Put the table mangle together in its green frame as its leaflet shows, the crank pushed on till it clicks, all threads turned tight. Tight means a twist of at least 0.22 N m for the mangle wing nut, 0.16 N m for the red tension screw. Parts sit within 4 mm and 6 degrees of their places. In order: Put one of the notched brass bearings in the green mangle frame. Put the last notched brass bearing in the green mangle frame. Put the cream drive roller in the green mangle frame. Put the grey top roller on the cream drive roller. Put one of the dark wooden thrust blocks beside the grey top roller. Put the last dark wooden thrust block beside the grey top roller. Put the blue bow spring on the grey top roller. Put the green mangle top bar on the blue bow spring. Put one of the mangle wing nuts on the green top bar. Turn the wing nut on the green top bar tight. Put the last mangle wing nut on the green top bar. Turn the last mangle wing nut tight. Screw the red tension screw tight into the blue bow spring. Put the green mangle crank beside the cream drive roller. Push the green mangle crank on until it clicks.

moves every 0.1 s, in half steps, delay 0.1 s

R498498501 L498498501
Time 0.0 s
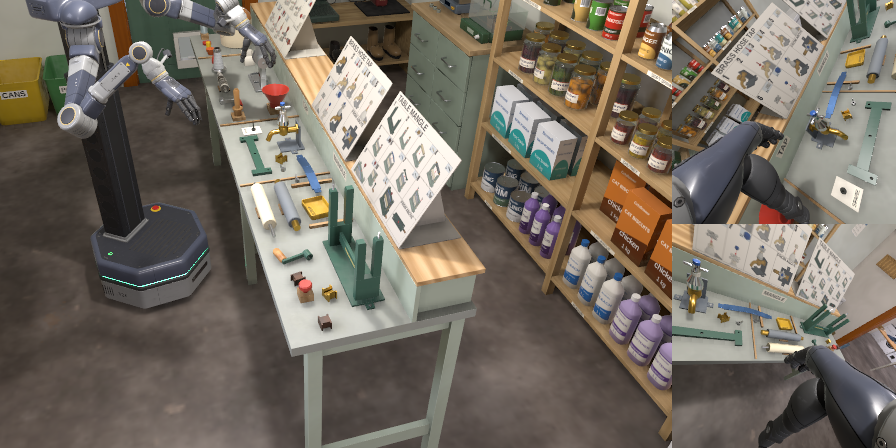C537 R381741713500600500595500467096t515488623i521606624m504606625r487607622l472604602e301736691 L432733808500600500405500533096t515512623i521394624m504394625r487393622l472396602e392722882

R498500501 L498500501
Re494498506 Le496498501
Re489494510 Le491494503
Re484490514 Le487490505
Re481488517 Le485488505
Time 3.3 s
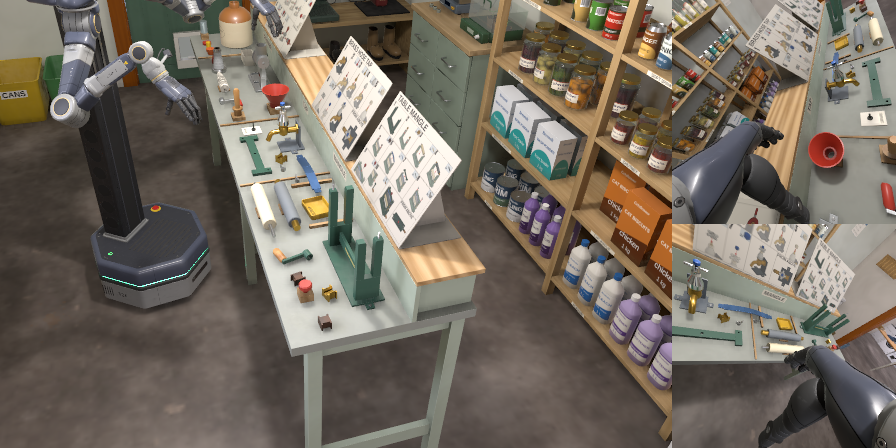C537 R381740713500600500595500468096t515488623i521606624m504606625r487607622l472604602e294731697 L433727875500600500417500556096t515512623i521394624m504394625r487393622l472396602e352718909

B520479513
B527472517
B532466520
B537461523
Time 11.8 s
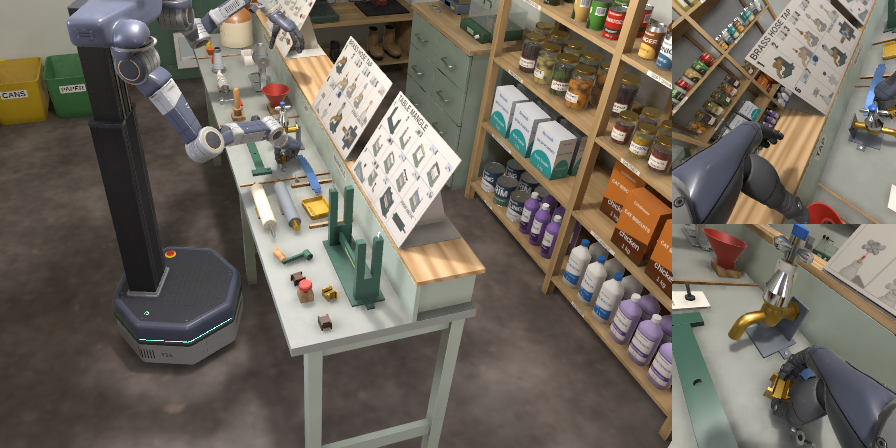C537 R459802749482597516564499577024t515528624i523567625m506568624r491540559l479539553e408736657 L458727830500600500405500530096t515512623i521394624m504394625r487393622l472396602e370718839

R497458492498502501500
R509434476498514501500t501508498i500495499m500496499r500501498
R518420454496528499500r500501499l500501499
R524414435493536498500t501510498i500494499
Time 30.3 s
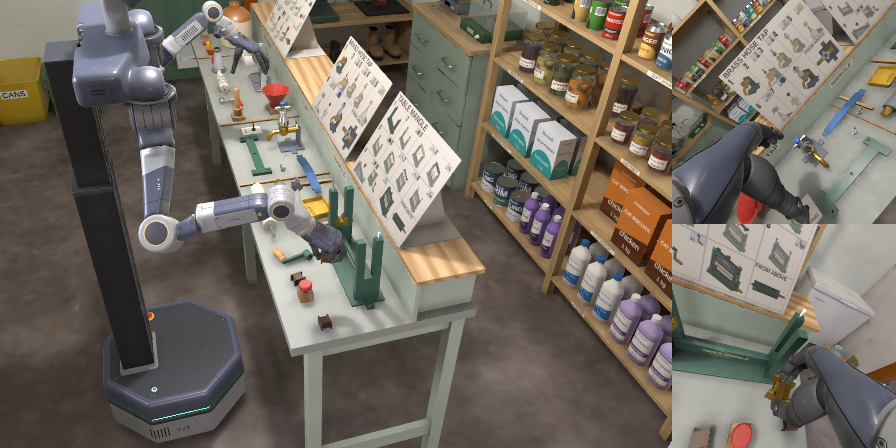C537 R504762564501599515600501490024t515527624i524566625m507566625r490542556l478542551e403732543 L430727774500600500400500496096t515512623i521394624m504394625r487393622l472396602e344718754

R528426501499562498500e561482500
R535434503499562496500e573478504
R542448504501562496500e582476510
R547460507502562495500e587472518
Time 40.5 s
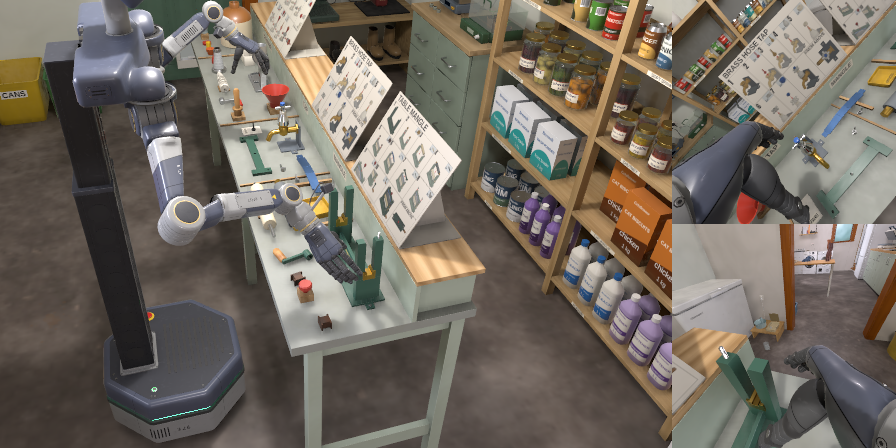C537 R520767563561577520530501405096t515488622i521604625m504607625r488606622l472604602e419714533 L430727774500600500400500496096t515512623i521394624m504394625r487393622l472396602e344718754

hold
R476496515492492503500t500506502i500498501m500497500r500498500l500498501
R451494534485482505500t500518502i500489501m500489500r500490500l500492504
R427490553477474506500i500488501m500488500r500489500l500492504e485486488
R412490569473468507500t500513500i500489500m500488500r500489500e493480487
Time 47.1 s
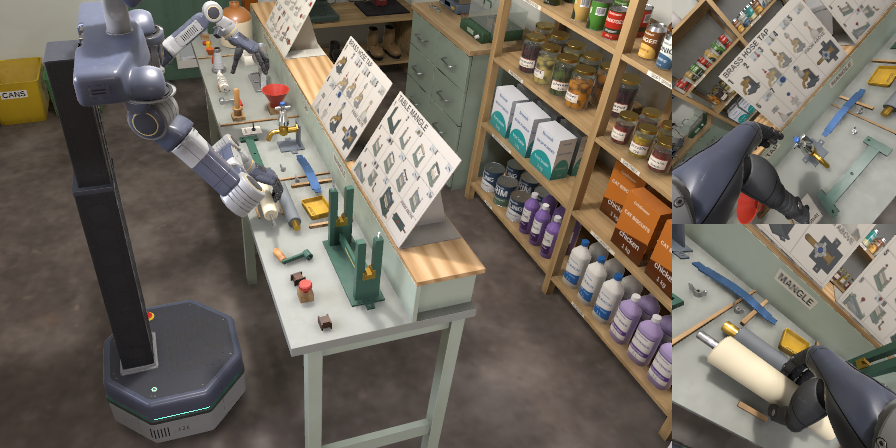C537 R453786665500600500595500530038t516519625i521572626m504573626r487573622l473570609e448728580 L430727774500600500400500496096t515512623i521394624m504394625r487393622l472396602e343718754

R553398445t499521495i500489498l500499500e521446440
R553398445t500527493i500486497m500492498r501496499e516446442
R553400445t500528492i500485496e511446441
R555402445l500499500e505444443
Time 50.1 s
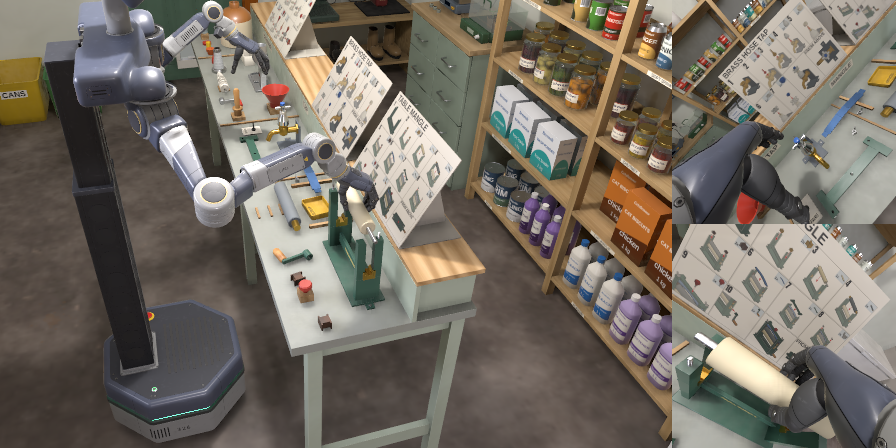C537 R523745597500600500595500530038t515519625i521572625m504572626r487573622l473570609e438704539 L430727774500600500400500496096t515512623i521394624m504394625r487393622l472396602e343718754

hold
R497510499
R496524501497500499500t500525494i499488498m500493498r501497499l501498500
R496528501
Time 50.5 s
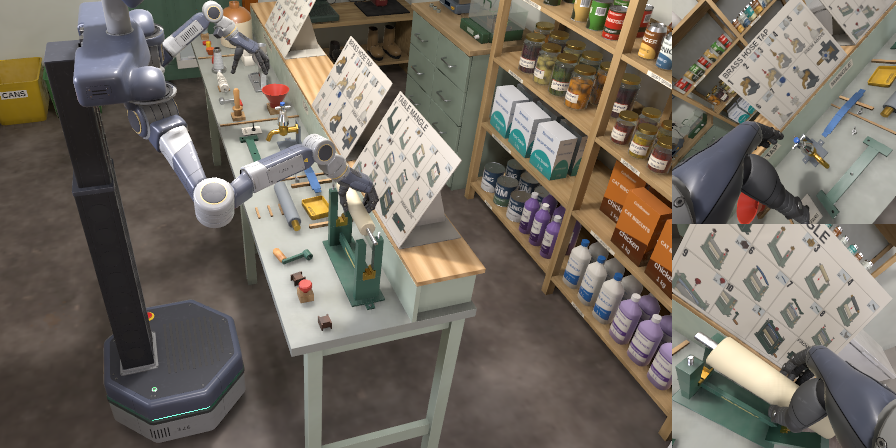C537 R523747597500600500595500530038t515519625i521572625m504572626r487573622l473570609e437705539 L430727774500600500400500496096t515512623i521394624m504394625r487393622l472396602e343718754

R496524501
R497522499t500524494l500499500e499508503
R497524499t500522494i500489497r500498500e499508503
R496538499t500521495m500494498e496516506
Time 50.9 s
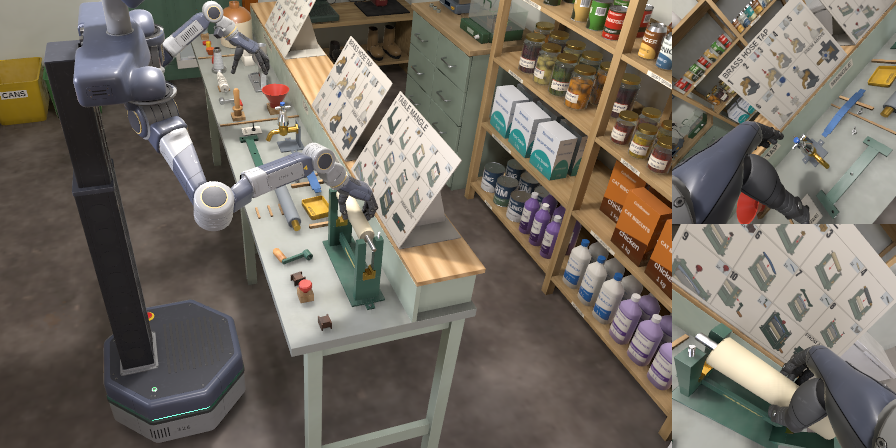C537 R523754597500600499595500530038t515519625i521572626m504572626r488573621l473570610e437708540 L430727774500600500400500496096t515512623i521394624m504394625r487393622l472396602e343718754

R496554499e493524511
R497560499t500524494m500493498r500497499e492528513
R498560501t500526493i499487497e492528513
R498548501t500527493e496522512
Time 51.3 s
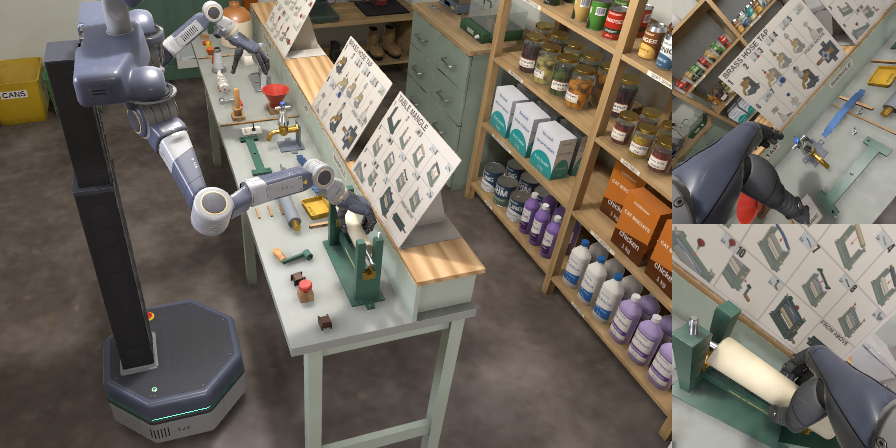C537 R523767597500600499595500530038t515519624i521572625m504572626r488573622l473570610e435713542 L430727774500600500400500496096t515512623i521394624m504394625r487393622l472396602e343718754

R496536499m500492498e499514509
R496524499
R497518499
R498514501
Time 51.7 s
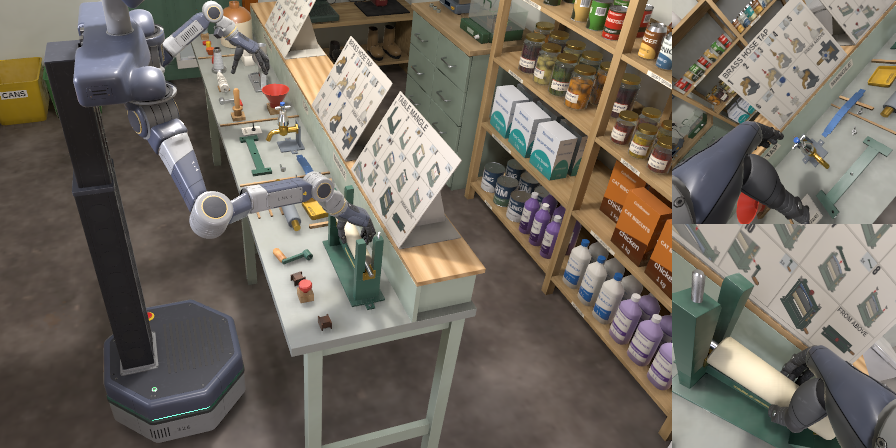C537 R523775597500600499595500530038t515519624i520572625m504572626r488573621l473570610e433717544 L430727774500600500400500496096t515512623i521394624m504394625r487393622l472396602e343718754

R496514501
R498506501
R497498499
Rt500525493
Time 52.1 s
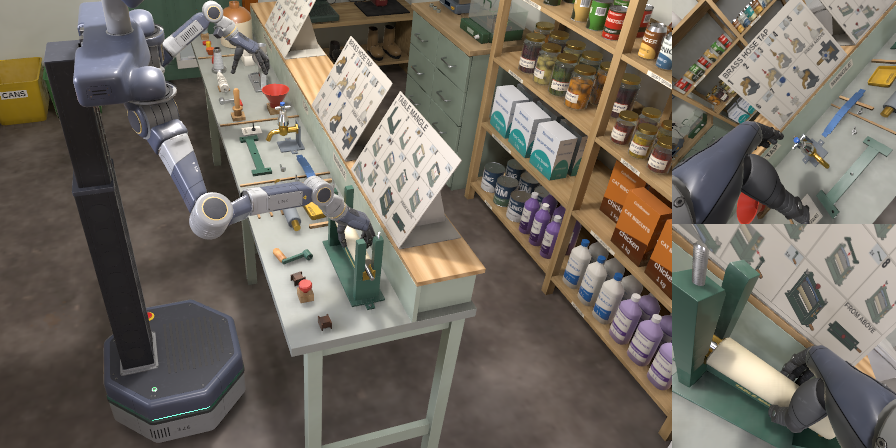C537 R523778597500600499595500530038t515519624i520572625m504572626r488573621l473570610e433719545 L430727774500600500400500496096t515512623i521394624m504394625r487393622l472396602e343718754

hold
R497500499t500519496i500490498m501494498r500498500
Rt500507499i500497499m500498499r500499500l500499500
Rt500499500i500501500m500501500r500501500l500501500
Rt500498500i500502500m500502500r500502500l500502500
Rt500497500i500503500m500503500r500503500l500504500
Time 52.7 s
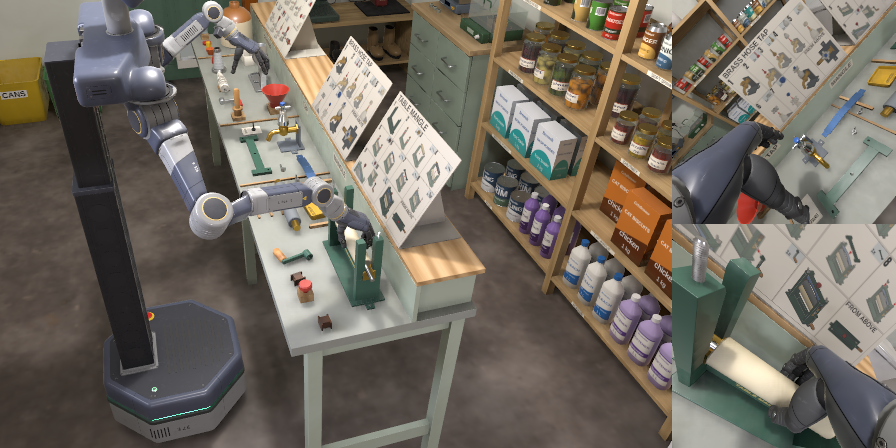C537 R523779597500600499595500530040t515518625i520573625m504573626r488574622l473570610e433719545 L430727774500600500400500496096t515512623i521394624m504394625r487393622l472396602e343718754

Rt500496500i500504500m500504500r500504500l500505500
Rt500492500i500509500m500509500r500509500l500513500
Rt500494500r500507500l500512500
Rt500497500
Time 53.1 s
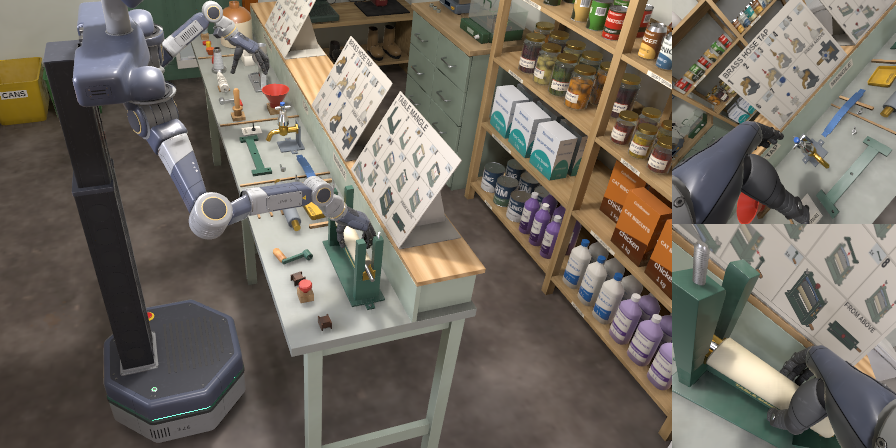C537 R523778597501600499595500530051t515513625i521578626m504579626r488579622l473578610e433719545 L430727774500600500400500496096t515512623i521394624m504394625r487393622l472396602e343718754

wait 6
R499500498
hold
hold
R497470499
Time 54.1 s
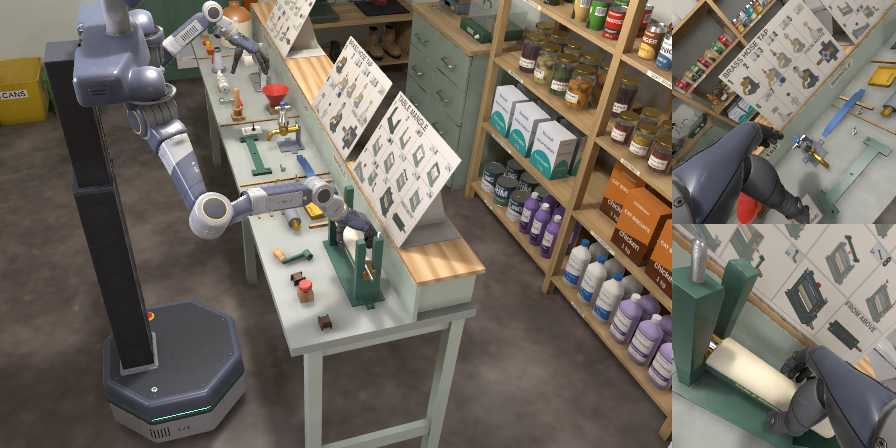C537 R523779597500600499595500530059t514510625i521584626m504584626r488583622l473586610e433719545 L430727774500600500400500496096t515512623i521394624m504394625r487393622l472396602e343718754

R497442499
R497426499e511466483
R496424499t501499500r500502500l500501500e513462483
R478428503
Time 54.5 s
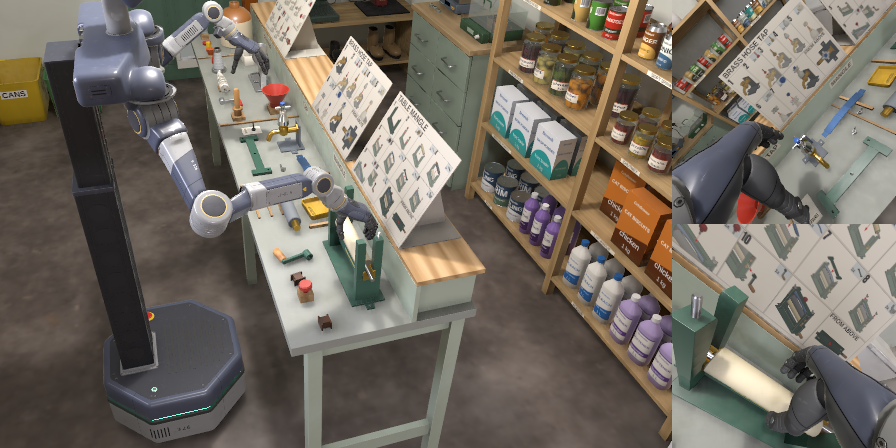C537 R523768597501600499595500530059t514510625i521584626m504584626r488583622l473586610e434715543 L430727774500600500400500496096t515512623i521394624m504394625r487393622l472396602e343718754

R455440510r500501500
R420466520
R392490529e448520478
R379502542e449526486
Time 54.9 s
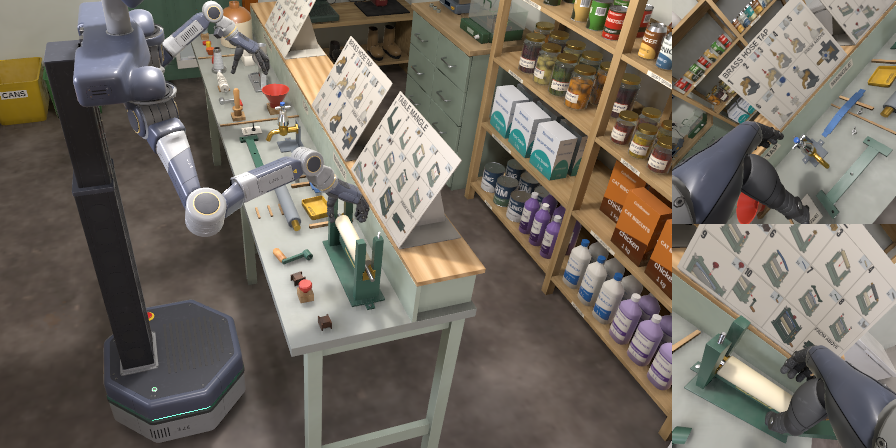C537 R513756599501600499595500530060t515509625i521584626m504584626r487585622l473587610e430712538 L430727774500600500400500496096t515512623i521394624m504394625r487393622l472396602e343718754

R380508550e454532497
R386512561e469536509
R391516570501498502500
R399522580
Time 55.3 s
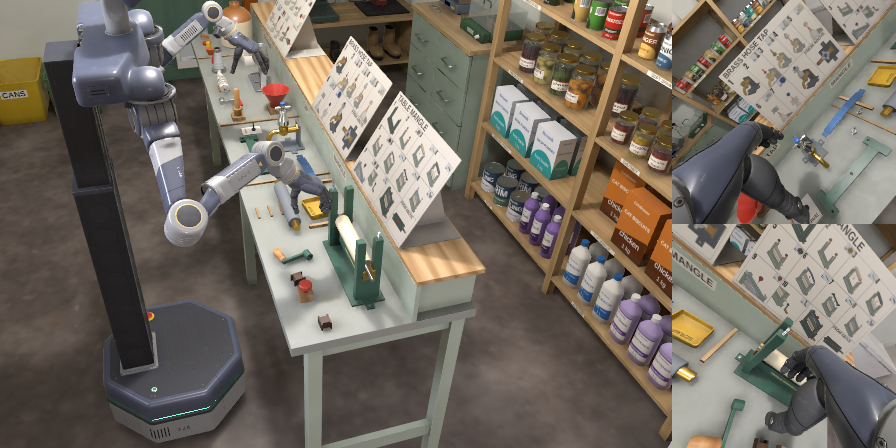C537 R487757610501600499595499530060t515509625i521584626m504584626r487585622l473587610e420719537 L430727774500600500400500496096t515512623i521394624m504394625r487393622l472396602e343718754

R410526589501500502500
R424532597
R437538605e533552582
R455544609e533550594
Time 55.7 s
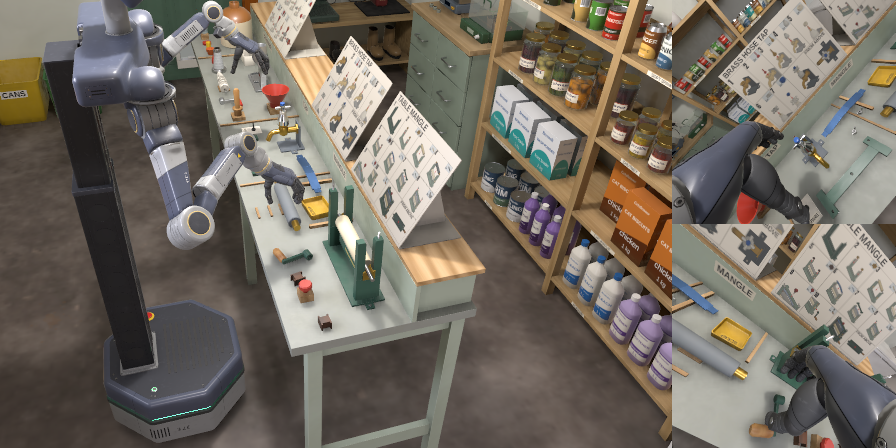C537 R468763630501600500595500530060t515509625i521584626m504584626r487585622l473587610e421731548 L430727774500600500400500496096t515512623i521394624m504394625r487393622l472396602e344718754

R473550611e525548601
R492556611e520538601
R509560605e522522594
R523556589e527508577
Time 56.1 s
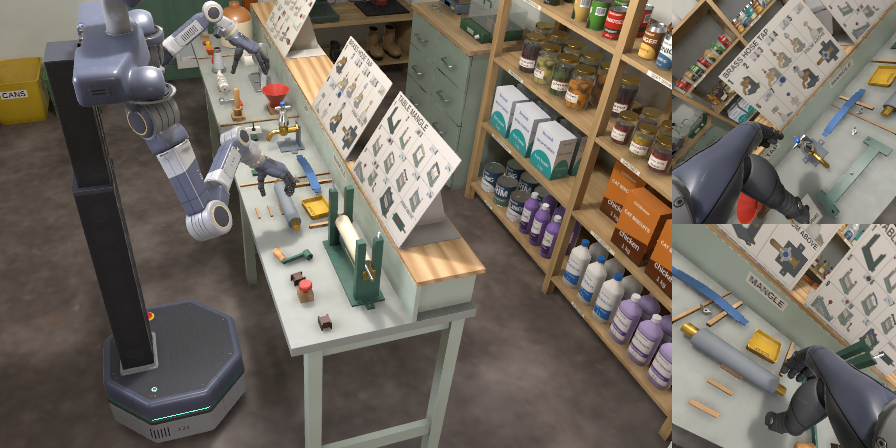C537 R462774654500600499595500530060t515509625i521584626m504584626r488585622l473587610e427741570 L430727774500600500400500496096t515512623i521394624m504394625r487393622l472396602e344718754

R530546572504500499500e530498562
R528534550
R521520531
R512508515
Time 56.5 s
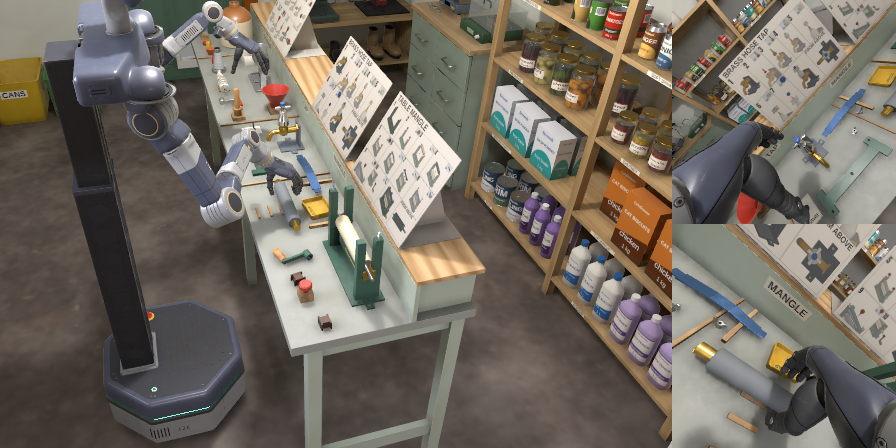C537 R467785671500600499595501530060t515509625i521584626m504584626r488585622l473587610e433741585 L430727774500600500400500496096t515512623i521394624m504394625r487393622l472396602e343718754

hold
hold
hold
hold
hold
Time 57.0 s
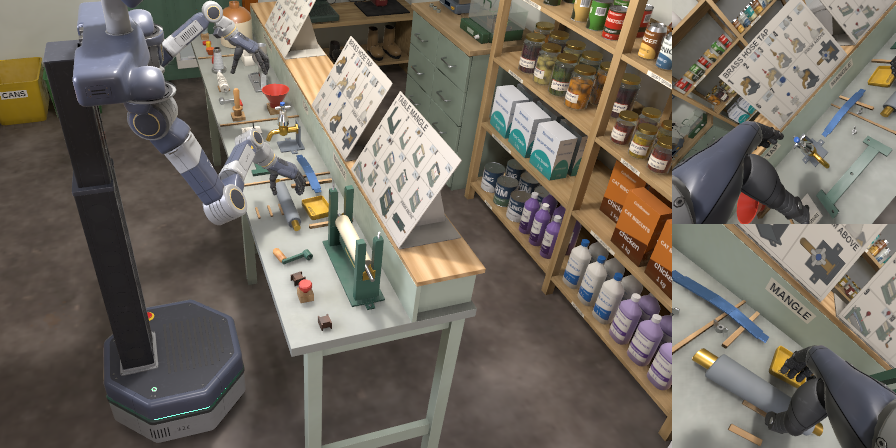C537 R468786673500600500595500530060t515509625i521584626m504584626r488585622l473587610e434741586 L430727774500600500400500496096t515512623i521394624m504394625r487393622l472396602e343718754

hold
R501500496
hold
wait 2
R499518498
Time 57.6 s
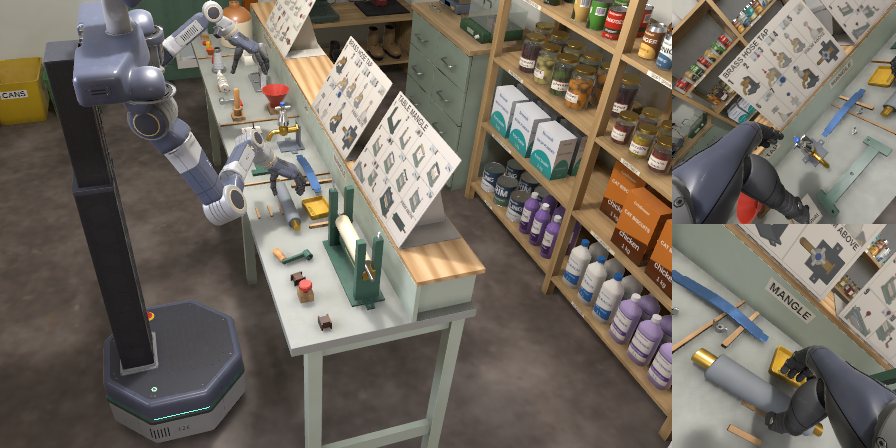C537 R469787673500600500595500530060t515509625i521584626m504584626r487585622l473587610e434741586 L430727774500600500400500496096t515512623i521394624m504394625r487393622l472396602e343718754

R499540498
R499548496
R499546496
R499538496500500500500e499500503
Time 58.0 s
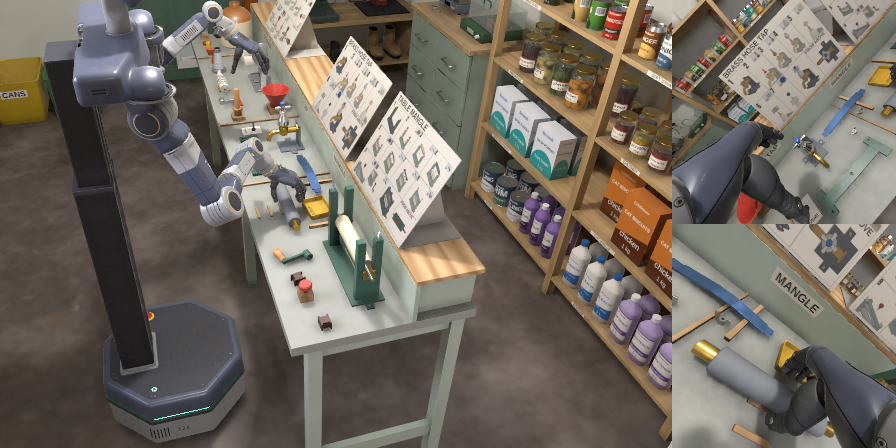C537 R469795673500600500595500530060t515509625i521584626m504584626r488585622l473587610e432742586 L430727774500600500400500496096t515512623i521394624m504394625r487393622l472396602e343718754

R497528499
R499514498
hold
hold
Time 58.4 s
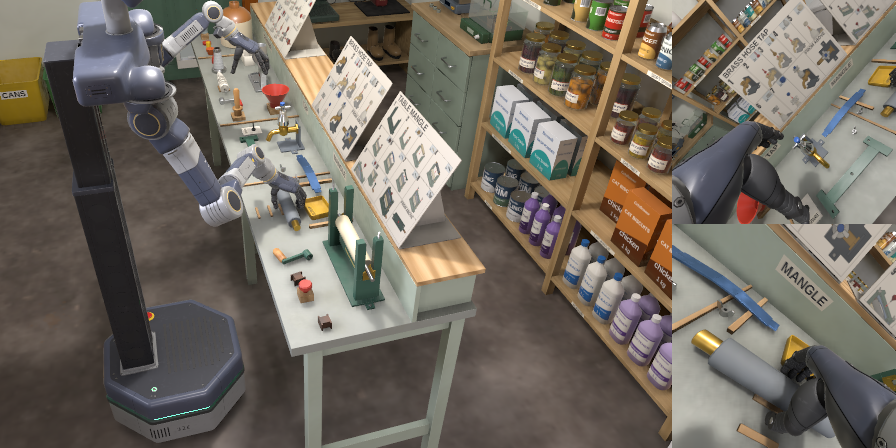C537 R469800673500600500595500530060t515509625i521584626m504584626r487585622l473587610e431742587 L430727774500600500400500496096t515512623i521394624m504394625r487393622l472396602e343718754

Rt500504500i500496500m500495500r500496500l500497500
Rt500512500i500488500m500488500r500488500l500489500
Rm500487500r500488500
Rt500511500i501493500m500494500r500490500l500491499
Rt500499500i500499500r500494500l500497499
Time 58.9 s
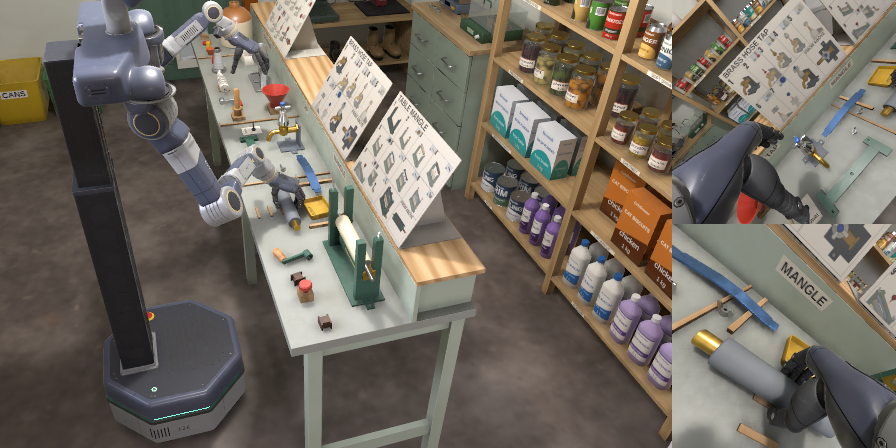C537 R469800673500600500595500530042t515518625i521574626m504574626r487575622l473578610e431742586 L430727774500600500400500496096t515512623i521394624m504394625r487393622l472396602e343718754

Rt500512497i500493498m500496498r500498499l500494500
Rt502526493i499486497m500492497r500496499
Rt503536488i500482495m501490496r500495499
R497498499500500500500t503534489r500496499
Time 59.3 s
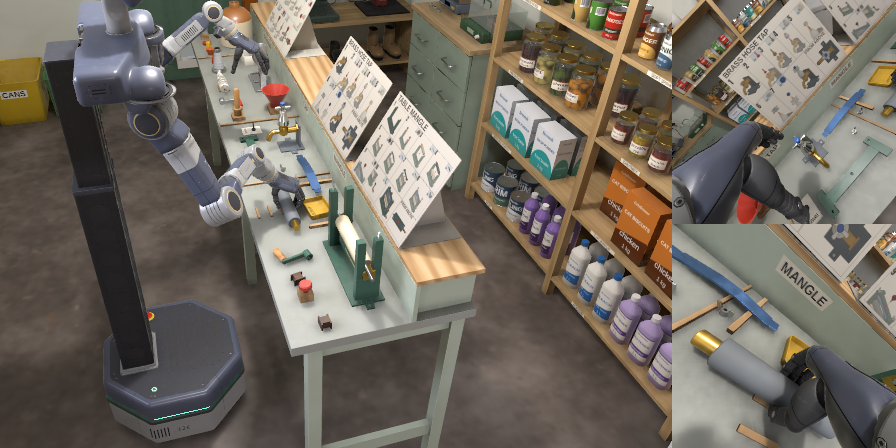C537 R469800673500600500595500530039t515519624i521572625m504573625r487573622l473571609e431742586 L430727774500600500400500496096t515512623i521394624m504394625r487393622l472396602e343718754

Rt503535488i500480495m501488497r501495499
hold
Rt503534489i499481495
Rt502531490i499482495m500489497r500496499
R499494498t502527493i499485497m500491498
R499472498t502524494i499486497m500492498r500497499
R502444495t501523494i500487497
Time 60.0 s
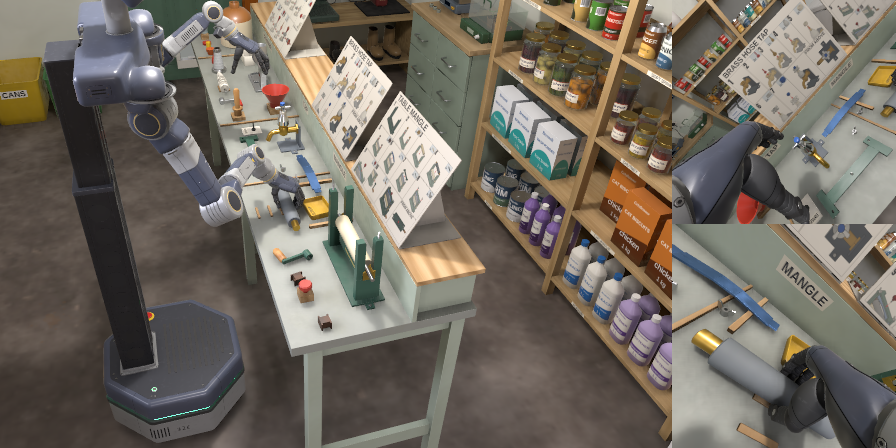C537 R469800673500600499595501531038t516520624i521573626m504573626r488573621l473571609e431742586 L430727774500600500400500496096t515512623i521394624m504394625r487393622l472396602e343718754

R510420482t500521495i500487497m500493498r500498500l500499500
R519402468t499519496i500488498e522482478
R526390459e531476472
R532388453t499521495i500488497e531474472
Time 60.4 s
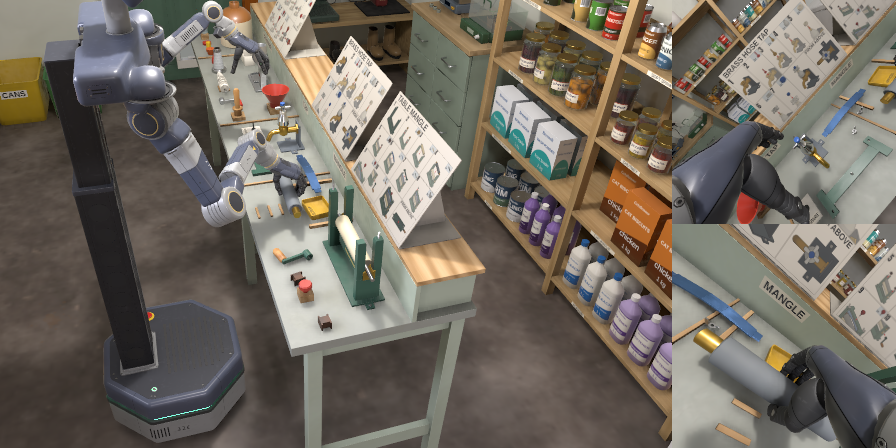C537 R472782669500600500595500530039t517519625i521572626m504572626r487573622l473570609e433740583 L430727774500600500400500496096t515512623i521394624m504394625r487393622l472396602e343718754

R537392447t499522495l500499500e531472472
R538394444e532468470
R539396442t500523494e532464470
R543400436t500525494i499487497r500497499e531462468
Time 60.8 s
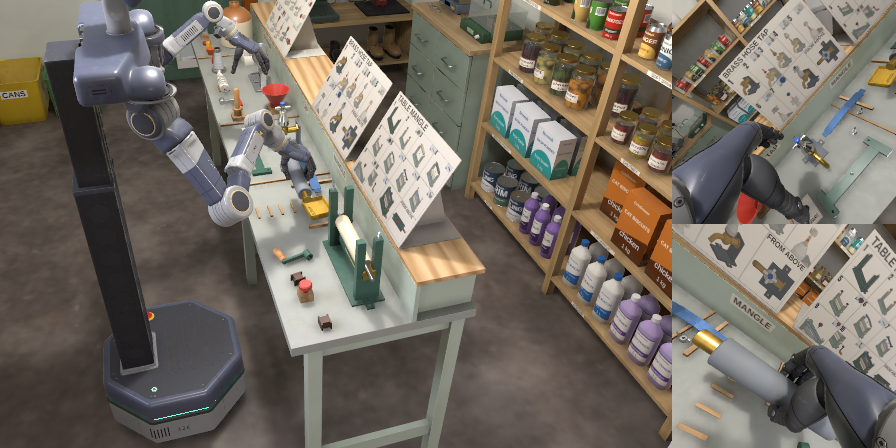C537 R480759658500600500595500530038t516519625i521572625m504572626r487573622l473570610e439735577 L430727774500600500400500496096t515512623i521394624m504394625r487393622l472396602e343718754

R546406431m500493498e528462465
R549410428t500526493m501492498e525460464
R553418422i500486497l500498500e518460460
R558428416e510462456
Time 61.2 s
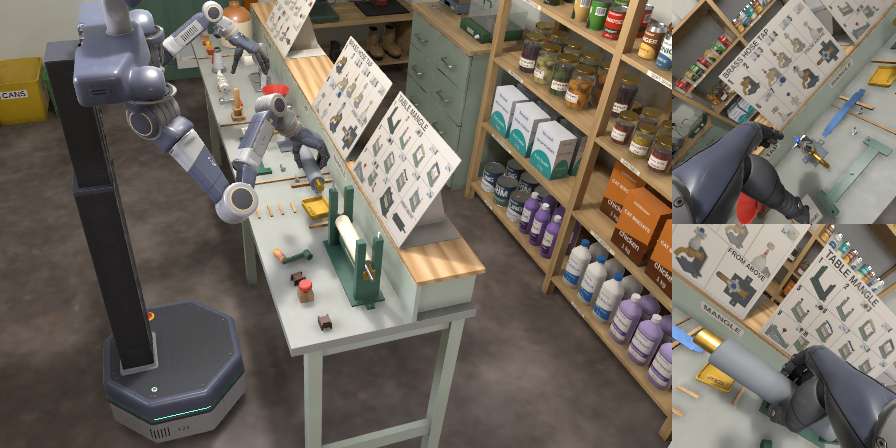C537 R491740643500600500595500530038t516519624i520572625m504572626r487572621l473570610e445727569 L430727774500600500400500496096t515512623i521394624m504394625r487393622l472396602e343718754

R560440411e503468454
R563452408e497474456
R566474403e487482458
R568496402t499524494i500487497r501498500e480492462
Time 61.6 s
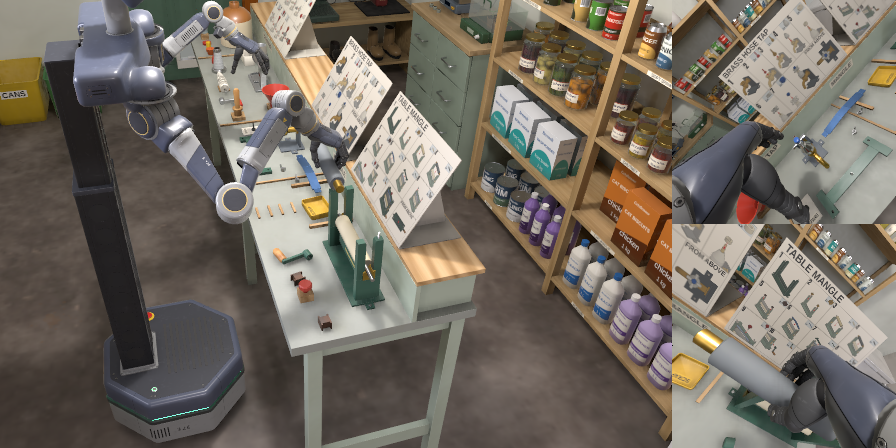C537 R505729623500600500595500531038t516519624i521572626m504572626r487572621l473569610e445720559 L430727774500600500400500496096t515512623i521394624m504394625r487393622l472396602e343718754

R563522408e475504471
R556542417e471512478
R544552432e475516488
R532552451e479518495
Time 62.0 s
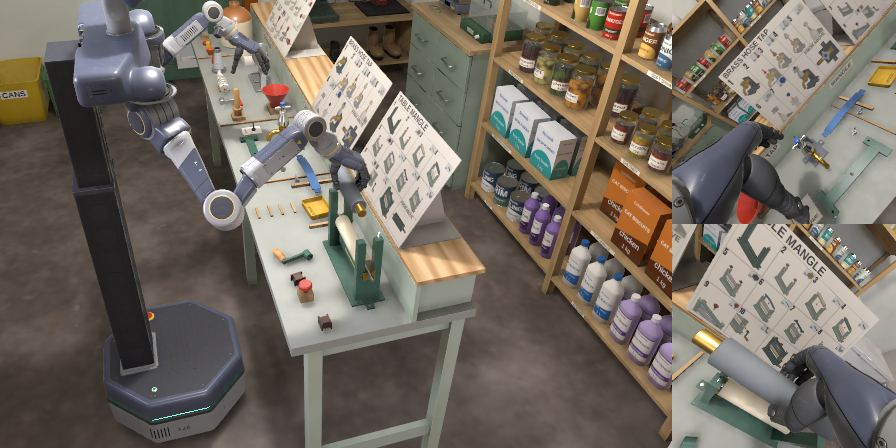C537 R518736603500600500595500530038t516519624i521572626m504572626r488573622l473569610e440720552 L430727774500600500400500496096t515512623i521394624m504394625r487393622l472396602e343718754

R520542467t499523494i499488497m500493497l501498499e485514499
R512526481e492508501
R503510490t499522495m500493498e497502499
Rt499524494i500487497l501499500
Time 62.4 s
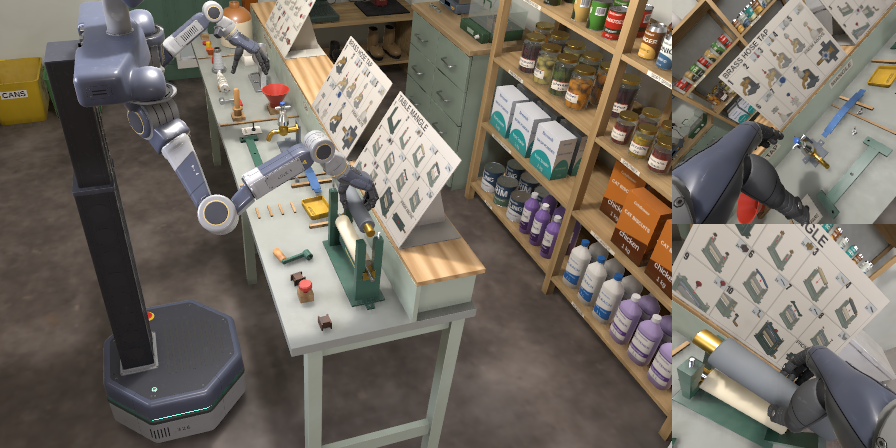C537 R523745597500600500595500530038t516519624i521572625m504572625r488572622l473569609e436723552 L430727774500600500400500496096t515512623i521394624m504394625r487393622l472396602e343718754

Rt499526493
hold
Rl500499500
Rt499524494
R496494501
R495492504
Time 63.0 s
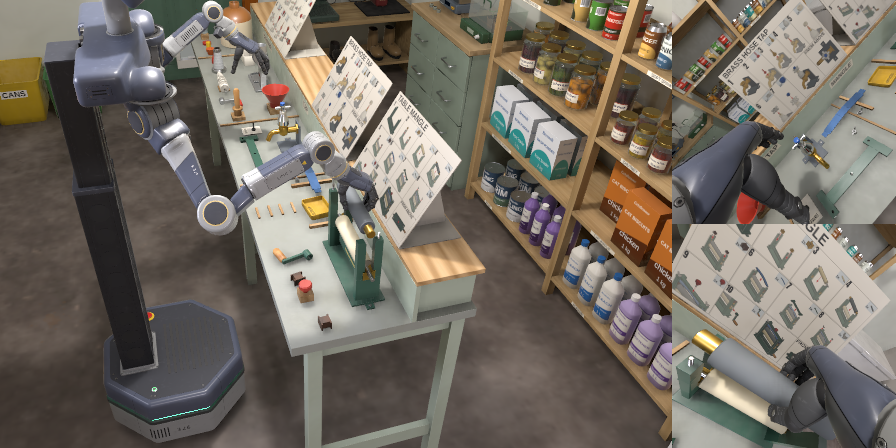C537 R523745597500600500595500530038t516519624i521572626m504572626r488573622l473569609e436723551 L430727774500600500400500496096t515512623i521394624m504394625r487393622l472396602e343718754

hold
hold
hold
R497508499502498499500
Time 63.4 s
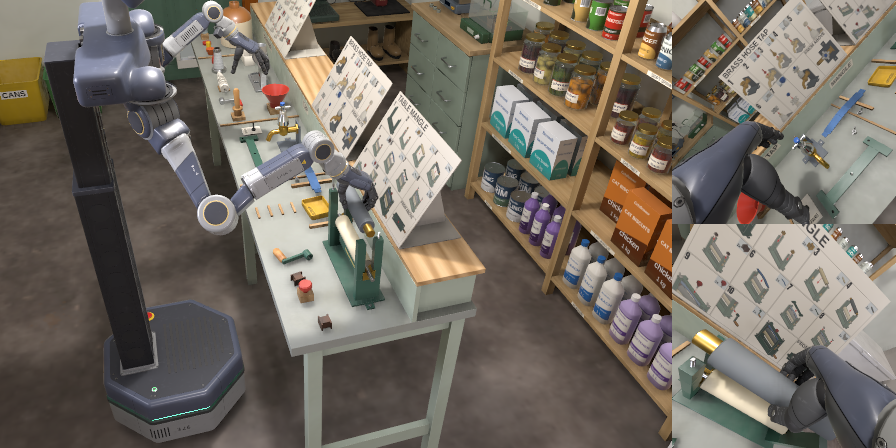C537 R523745597500600500595500530038t516519624i521572626m504572626r488573622l473569609e436723552 L430727774500600500400500496096t515512623i521394624m504394625r487393622l472396602e343718754

R500522500
R498526501
R497524499
R497520499
